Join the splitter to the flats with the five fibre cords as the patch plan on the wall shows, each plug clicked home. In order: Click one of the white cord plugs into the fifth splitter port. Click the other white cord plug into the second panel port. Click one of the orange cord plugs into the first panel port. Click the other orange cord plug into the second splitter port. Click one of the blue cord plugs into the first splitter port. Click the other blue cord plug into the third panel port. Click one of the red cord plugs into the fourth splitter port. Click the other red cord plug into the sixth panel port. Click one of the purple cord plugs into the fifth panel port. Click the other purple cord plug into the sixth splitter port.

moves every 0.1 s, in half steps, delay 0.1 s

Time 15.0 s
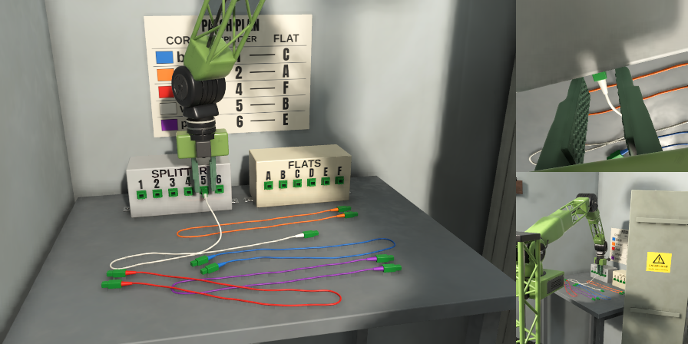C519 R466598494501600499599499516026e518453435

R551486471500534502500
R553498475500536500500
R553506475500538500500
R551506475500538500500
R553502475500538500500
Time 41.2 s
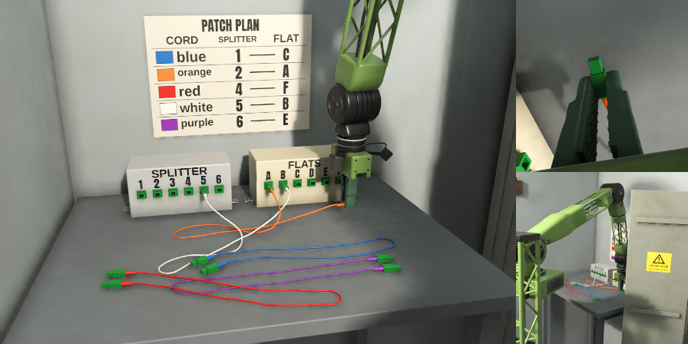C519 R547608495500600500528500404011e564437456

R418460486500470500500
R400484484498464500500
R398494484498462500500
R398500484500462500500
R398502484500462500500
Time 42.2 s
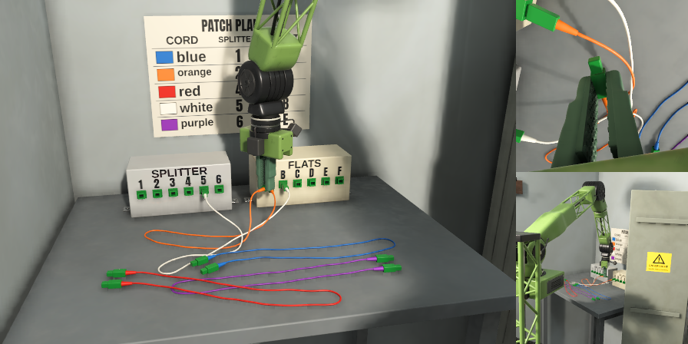C519 R498597487500600500580500440011e534436438

R398500484500462500500
R398500484500462502500
R398500484500462502500
R398498484500462500500
R398498484502462500500
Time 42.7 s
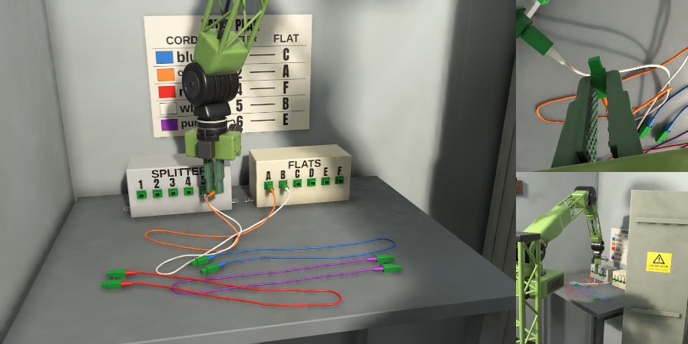C519 R470597483500600499596500471011e518443430

R402502486502464502500
R408502488500466502500
R426508498500470500500
R444518511500474500500
R465524525500478502500
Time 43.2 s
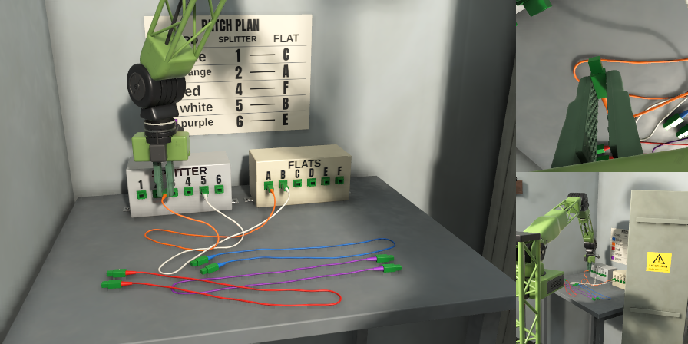C519 R444597480501600500600499504011e505454423

R481528530500484502500
R491522526500490502500
R494516520500494500500
R498508510
hold
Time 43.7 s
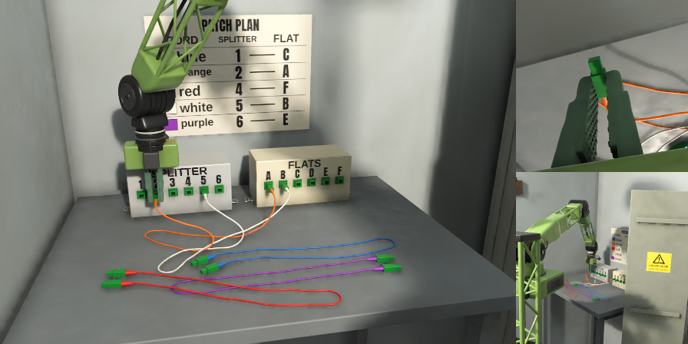C519 R439603486500600500598500518011e503465427

hold
hold
R500500508500498500500
R502500514
R500500514
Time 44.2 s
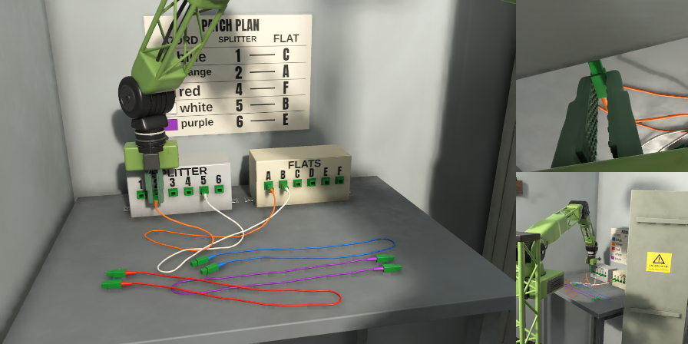C519 R439604487500600500598500519011e503466427

R498500514
R496500514502500500500
R498500516
R496498518
R496498522
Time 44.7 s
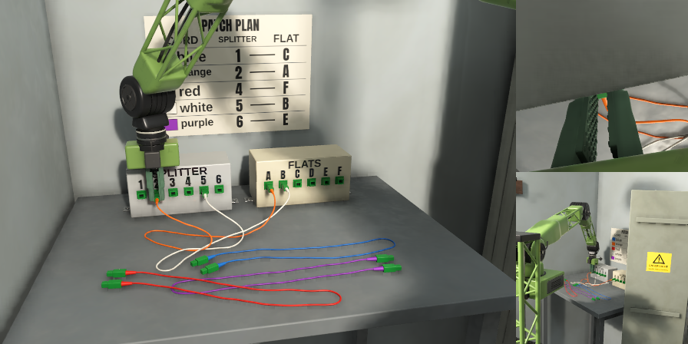C519 R439604491500600500598500519011e504468428

R494498520502500502500
R496498516
hold
hold
R496500510
R498500504
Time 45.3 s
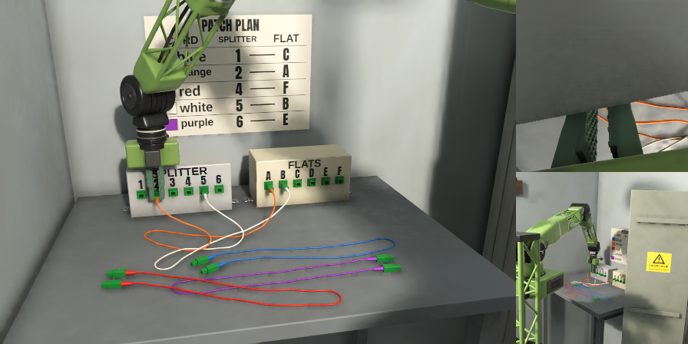C519 R438604492501600499598500519011e504470429

R500500502
R502498500
hold
hold
R502498502500500500515
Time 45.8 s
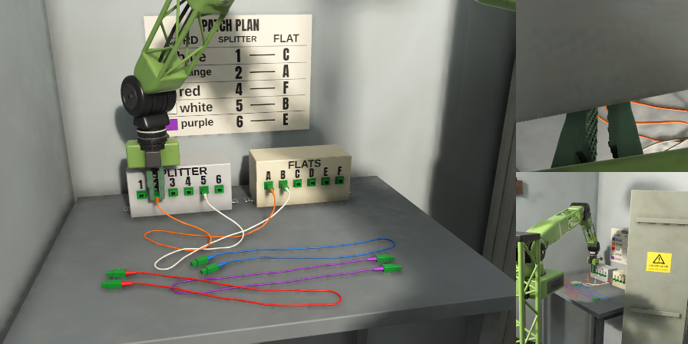C519 R438604492500600500598500519011e504469429

hold
hold
hold
hold
hold
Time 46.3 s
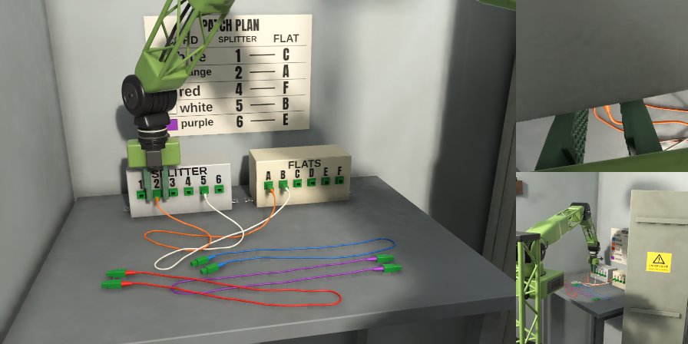C519 R439604492500600500598500519026e504469429

hold
R502480492500498500500
R506460480500494500500
R513456470500482500500
R521472464500470500500
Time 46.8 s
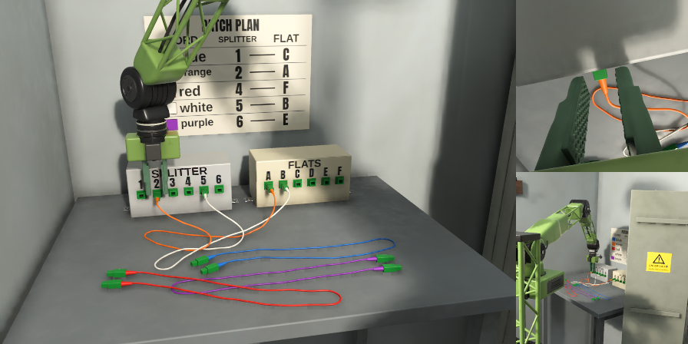C519 R439598489499600500597501523026e505464428

R523488465500464500500
R523496467500462500500
R523502469500462500500
R523504469500462498500
R523502469500462498500
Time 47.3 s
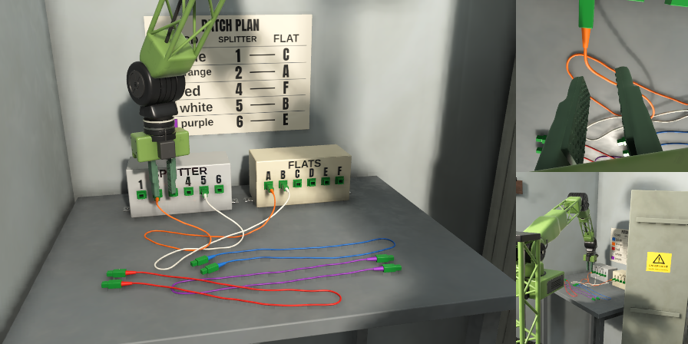C519 R446596480499600500584501555026e506453424

R521502470500462500500
R521504470500462500500
R523504469500462500500
R523504469498462500500
R521502472498462498500
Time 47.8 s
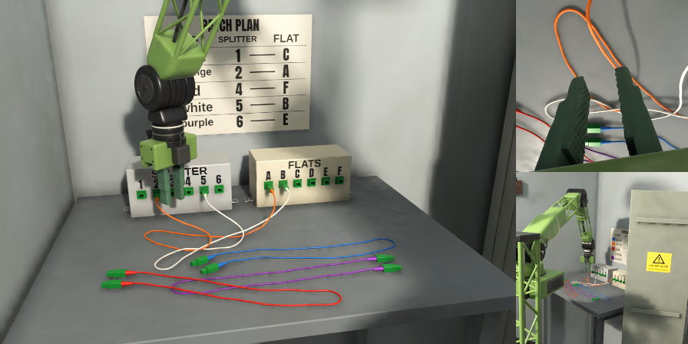C519 R452597472499600500559500581026e507446421

R521504470500462498500
R521504470500462500500
R523502469500462500500
R523502471500462500500
R523504469500462500500
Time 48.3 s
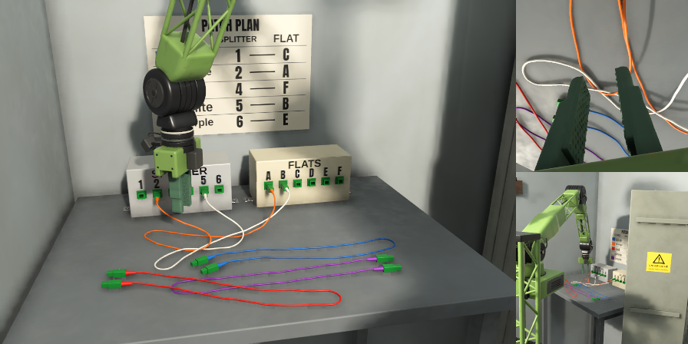C519 R458598464499600500526500597026e508441419

R523504469500462500500
R523504469500462498500
R521504472500462498500
R521504472500462500500
R523502471500462500500
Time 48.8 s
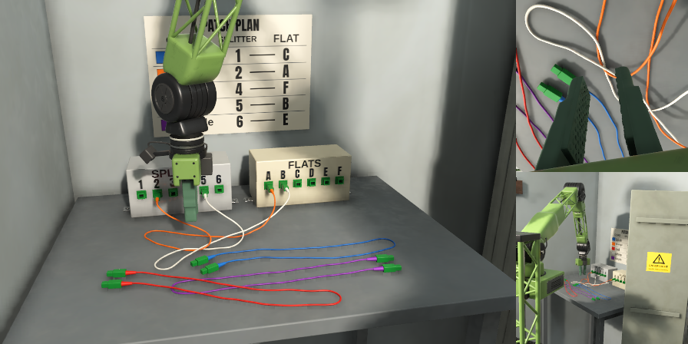C519 R464599455500600500490500599026e509437416

R523502469500462500500
R521504470500464500500
R521504474500466500500
R517502476500470500500
R514502482500476500500
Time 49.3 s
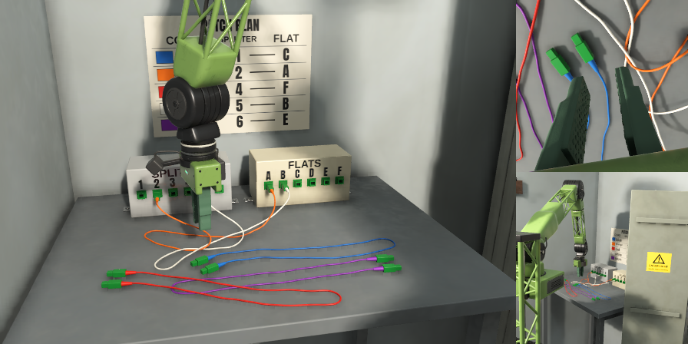C519 R470600448499600500457499590026e509433414

R510502486500484498500
R506500494500492498500
hold
R500500500
hold
R498504498500498500500
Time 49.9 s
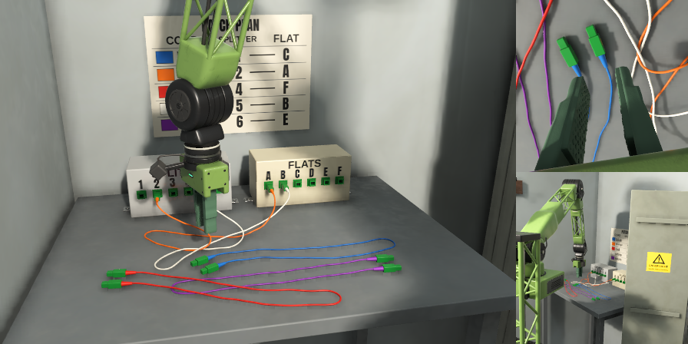C519 R472600445500600501448500585026e509432413

R496516496498492500500
R492532492498486500500
R490546492500484500500
R490554492500486500500
R494550496500492500500
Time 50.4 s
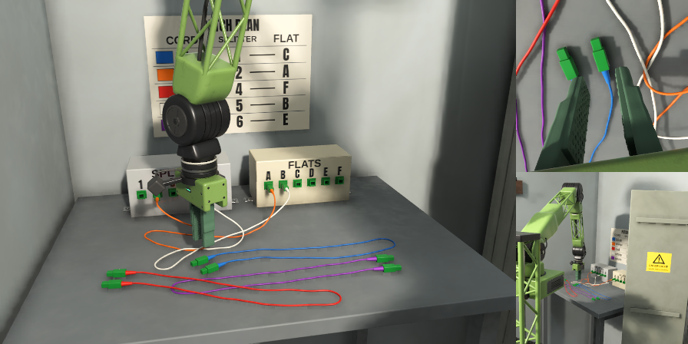C519 R470608444500600500440500580026e506438413

R498542500
R500530500
R500522500
R500512500
hold
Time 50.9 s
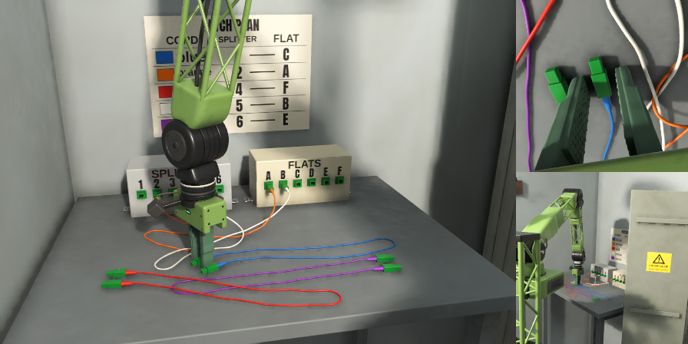C519 R469617444500600500438500578026e503446416

hold
R500500500500500500474
R500502500
hold
hold
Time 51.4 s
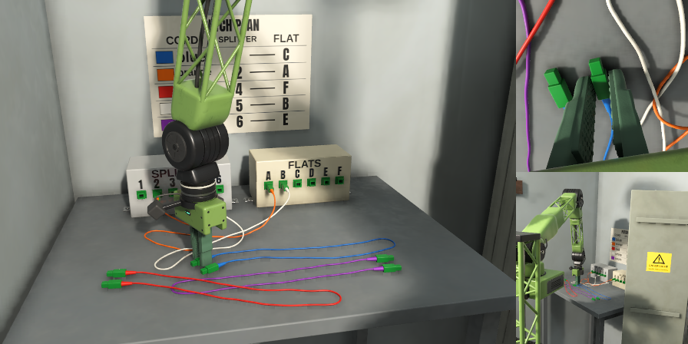C519 R469617443500600500438500578012e503447416

hold
hold
hold
hold
R500478500500506500500
R498456502500514500500
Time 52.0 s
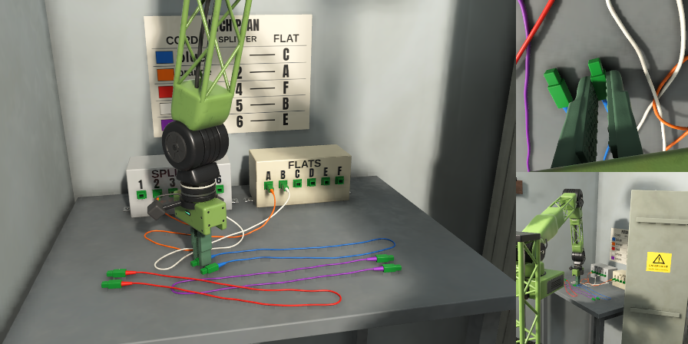C519 R469617443500600500438500579011e502447416

R494446506500522500500
R486452512498530500500
R480462516498536500500
R478472518500538500500
R474482521500538500500
